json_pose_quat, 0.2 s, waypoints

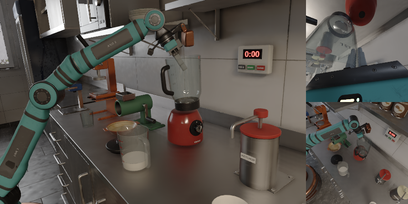R 829 -485 349, 39 -33 -86, 56 82 -6, 8. Camera 185 -1214 451, 53 81 -25, 83 -56 -6
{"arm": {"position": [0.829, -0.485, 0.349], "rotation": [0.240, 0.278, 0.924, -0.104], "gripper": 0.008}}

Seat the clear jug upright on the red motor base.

{"arm": {"position": [0.868, -0.434, 0.346], "rotation": [0.241, 0.252, 0.931, -0.102], "gripper": 0.000}}
